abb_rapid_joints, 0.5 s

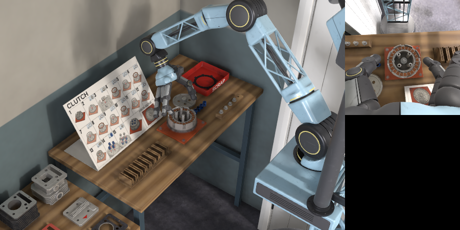R joints 11 47 19 84 -7 89 -77, 660 24 124, -62 5 -79, 8 100 0, 114, tips 0 -71 175, 30 125 157, 0 67 178, -30 125 157. Torso joints 487. Base. Camera -359 1367 1486, 48 -60 -65, -78 -63 1
MoveAbsJ [11.2,46.6,18.6,83.7,-6.6,89.4,-76.8], vmax, fine, tool0;
g_MoveTo 114.0;
Set_thumb [0.0,-70.5,175.4];
Set_index [30.3,124.6,157.1];
Set_middle [0.0,66.8,177.7];
Set_ring [-30.3,124.6,157.1];
Set_torso [486.9];
Set_base [0.0,0.0,0.0];

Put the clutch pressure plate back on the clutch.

MoveAbsJ [16.8,41.1,15.9,89.3,0.8,77.5,-68.1], vmax, fine, tool0;
g_MoveTo 82.3;
Set_thumb [0.0,-57.8,175.6];
Set_index [30.3,124.0,157.7];
Set_middle [0.0,45.1,175.7];
Set_ring [-30.3,124.5,157.6];
